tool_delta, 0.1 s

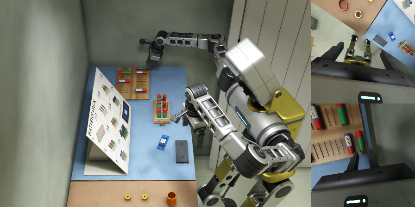R -34 1433 1774, -35 93 13, -1 -14 99, 27. L 141 1149 1011, 0 100 0, -36 0 93, 110. Base. Camera 1484, 0 70 71, 100 0 0

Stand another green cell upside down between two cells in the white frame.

R494498517501500498500 L500500500
